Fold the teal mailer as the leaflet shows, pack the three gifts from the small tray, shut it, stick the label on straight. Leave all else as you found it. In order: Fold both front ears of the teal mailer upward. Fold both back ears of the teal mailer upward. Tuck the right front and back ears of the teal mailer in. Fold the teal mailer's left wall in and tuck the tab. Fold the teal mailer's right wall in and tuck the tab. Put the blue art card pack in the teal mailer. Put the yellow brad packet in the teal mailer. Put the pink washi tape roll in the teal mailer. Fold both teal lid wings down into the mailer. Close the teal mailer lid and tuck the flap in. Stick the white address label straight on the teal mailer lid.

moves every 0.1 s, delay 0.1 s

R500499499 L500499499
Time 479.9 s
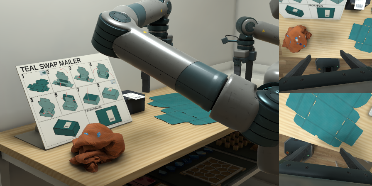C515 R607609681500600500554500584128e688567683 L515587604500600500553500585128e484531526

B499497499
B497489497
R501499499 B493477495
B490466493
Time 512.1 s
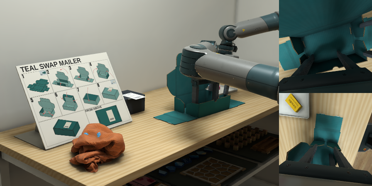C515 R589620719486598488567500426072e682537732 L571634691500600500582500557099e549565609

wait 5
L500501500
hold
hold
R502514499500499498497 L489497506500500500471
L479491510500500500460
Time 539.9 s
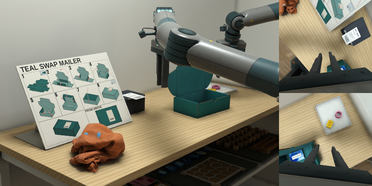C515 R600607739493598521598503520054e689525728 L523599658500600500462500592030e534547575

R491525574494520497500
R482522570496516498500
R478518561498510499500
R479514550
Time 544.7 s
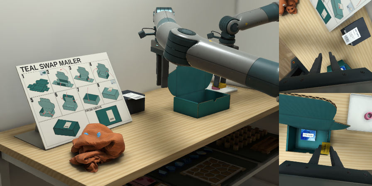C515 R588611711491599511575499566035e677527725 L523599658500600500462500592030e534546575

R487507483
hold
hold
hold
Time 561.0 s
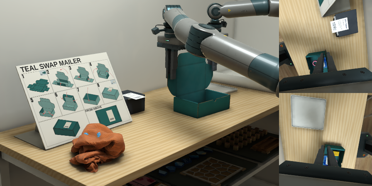C515 R585599737500600500566500425003e669525721 L534599692500600500434500575002e554546610

R501503497500502500500 L501502497500498500500
R502503495500513500500 L504503495500487500500
R505503491500527500500e503503503 L507503492500473500500
R507503486501540501500e508497502 L512503490501460500500
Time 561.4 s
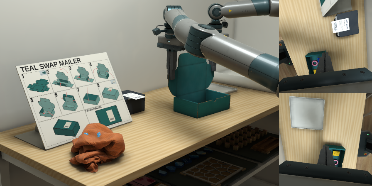C515 R585599736500600501561501421002e669525721 L534599691500600501429499571002e553546609

R507504482502549503500e512497503 L516503488503452501500
R506505479503553505500e515494502 L519504488505447501500
R505505477503555507500e515490499 L522505489508445502500
R504507476504555509500e515492500 L523506491510446502500e485489473
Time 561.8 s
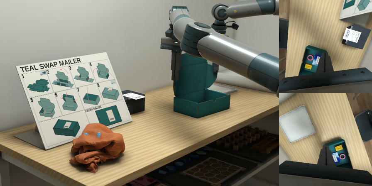C515 R588599731497600504516504401002e674523722 L539599688497600504404496528002e549545603

R502507476504554511500e513491499 L524507492512447502500
R500508477504553513500 L523508495513448501500
R498509478503551514500 L523509497515449500500
R497509480503548516500e504492496 L521509498517453499500
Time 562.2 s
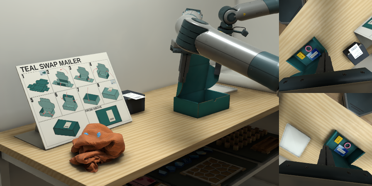C515 R588601724488598513459507409002e679519722 L545601687488598513405492471002e545540594

R498510482504542517500e504500501 L519510498518458500500
R502513484509529519500e508506506 L516514495521471505500
R507516486515517519500e510510510 L513517491523484510500
R510519487520507519500e507515511 L511520488524493515500
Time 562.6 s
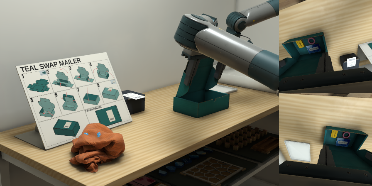C515 R587604719476593527425500433002e682517721 L551604687476593526425499434002e543537588

R510519488521503518512 L510521487523498516500
R507515491516502514500 L508517489518499512500
R504508492509501509500 L507512493512500508500
R506494490 L505506496506500503500
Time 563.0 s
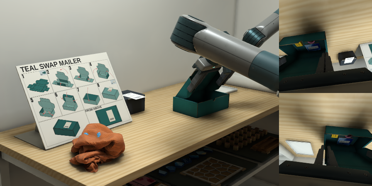C515 R590609716460580546423498436014e684521724 L554609683459579546427501432002e540537581

R510483487
R514475483 L502502498
R516472485500499500500e516480491
R522475501497492500500e545489501
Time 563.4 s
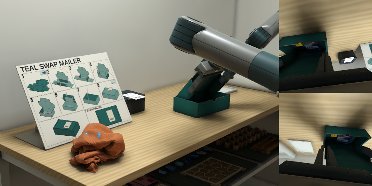C515 R593605712458578547423497436014e686519724 L554610683457576549427502432002e539538581

R528478521493484501500e578508513
R521483533489477501500e589527522
R505487535487472502500e572537522
R485489531486469503500e545543521
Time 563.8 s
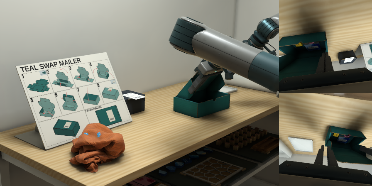C515 R600599718452581534434492425014e704519726 L554610683457576549427502432002e539539580

R472490525486468504522e520550523
R462493516486466504500e496557525
R456497507485464504500e474556524
R451502499484462504526e455550519
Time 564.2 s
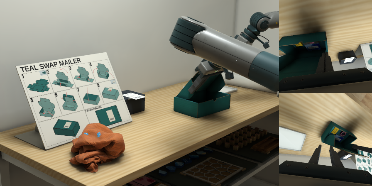C515 R592596725444583502464478410036e715533733 L555610683457576549426502432002e539538580

R448506491483460505500
R446509484482459506500
R449511479482459506508
R454513478483462506500
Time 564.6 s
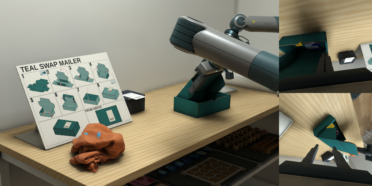C515 R576599723449578464504460409070e698548738 L555610683457576549427502432002e539538581

R460514479484466505500
R466516480486470504500
R472516482488474503500
R477517483490477503500
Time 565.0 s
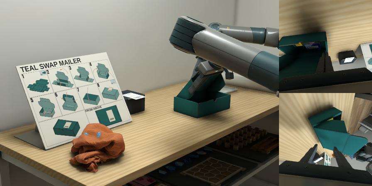C515 R564604717465567434537446425070e671562735 L555610683457576549426502432002e539538581

R483516485492481502500 L500501499499500499512
R490514488494487502500
R497512491 L502497498
R501509495 L506488492
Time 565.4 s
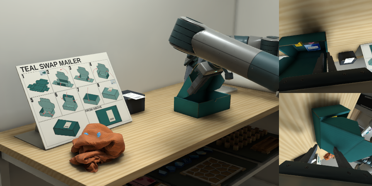C515 R558608713478559423552440439070e649569724 L554611683458577548427502432014e539538581

L511479487
L514474483
R501503499 L509473478498500496500
L493476467491500485500
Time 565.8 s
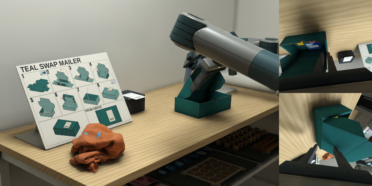C515 R558609712479558421553439441070e647571723 L558605679458577548426502432014e539535579

R501504499 L483477456483500473503
R503506497503500500500 L492472450478501463500e486500454
R504509495504500501500 L514468454476502458491e492502475
R506511493 L543469472475502456500
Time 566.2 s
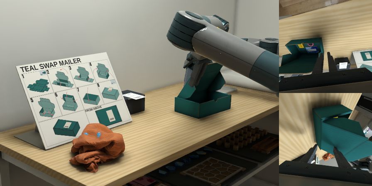C515 R558610712479559422553439441070e647571723 L554598666481592534429511431017e536533566

R508511493504501502500 L562476492474502455489
R508511494 L572487513474502455500
R507511495 L570496527474502456500
R505510496 L563503535476502459500
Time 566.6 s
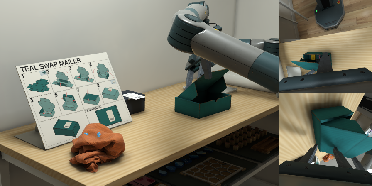C515 R560613709478560423554442439070e653572727 L571591664528596509436525427000e537536572

R504508497 L553508537478502463500
L542511534481501469500
L530511529486501475500
L515511522491500484500
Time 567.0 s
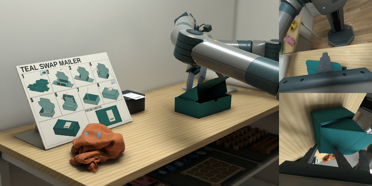C515 R561615709478560423554442439070e655573728 L587593676563577488447531422000e543549597

L504512515496500492500
L499515507500500499500
L500517501504500503500
L500522498507499507500
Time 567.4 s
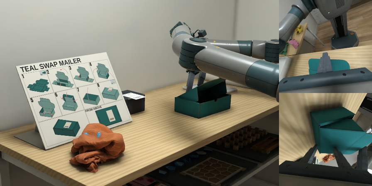C515 R561615709478560423554442439069e655573728 L590597681570569484449533420000e548557607

L500525497511499509500
R501500498501500500500 L499529499515499513500
L496532501518499515500
L492532506521499518500
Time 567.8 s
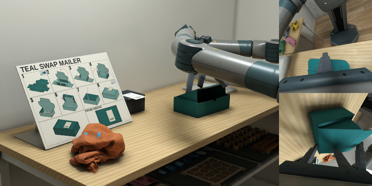C515 R561615709477561424554443438071e656573728 L591604680563577492446536424000e544558601

L488532510524499520500e484491471
L483528514527499523500e485488470
L480521516529499525500e486485469
L478508518530500525500e488483470
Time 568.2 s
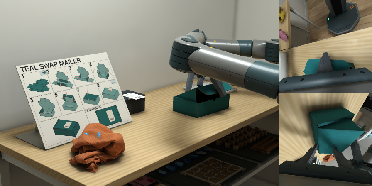C515 R560615710476561424554444438071e656573728 L588615682546588512438541433000e539556592

L478499518529500523500e491482473
R504504496502499500500 L481496516524500519500
R504505496503499501500 L485496513518500514500
R503506497 L490497509
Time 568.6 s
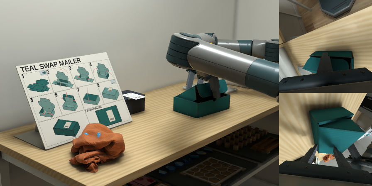C515 R561614709477560424554443439070e655573728 L582617687524590536428542444000e536551584

L495497505
hold
hold
hold
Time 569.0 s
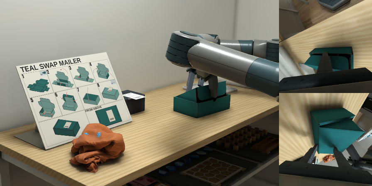C515 R561615709477561424556445438070e657573729 L580616689520589541426541447000e536549582

R502503498505500502500
R503504497508501505500
R504504497511501508500e524490511
R504504497512501509500e526490511 L501498498
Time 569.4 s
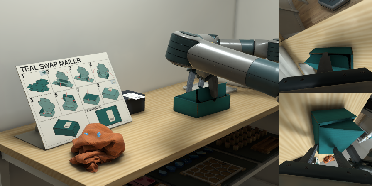C515 R561616708475564427557449436070e658573730 L580616689520589542426541447000e536549582

R504504497512500509500e522492510 L504495491
R504504497511500508500 L506489483
R504504496511500508500 L502477475
R503505497512500509500 L493469471
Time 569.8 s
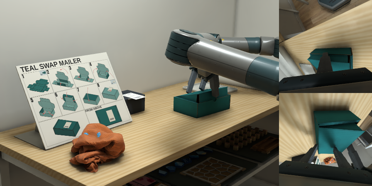C515 R562617708468568435561462431070e666570733 L581615686520589542426541447000e535548581

R503505497513500510500 L467474477
R503505497513500510500 L442487485500500500510
R502505498513500510500 L422501492500501502500
R502505498512500510500 L417508496499504506506
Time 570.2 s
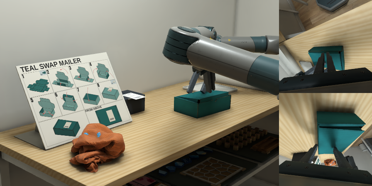C515 R563618707461572443564478427070e673569736 L571608680519589542426541447010e533545571

R502503499509500507500 L425508497499512518500
R502500499 L435506497498521531506
R501494500 L444506498498528542500
R501486501 L447505498498531547506
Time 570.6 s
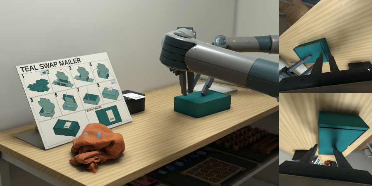C515 R563619707455574449566489426070e678568738 L548611678508592539413525458022e531549567

R504473504 L448504499498532549500
R507463506501499500490 L448504498498531549507e506486500
R510469508507488501500e492481495 L449503498497531549500
R511482509514476501490e479485492 L449504498497531549500
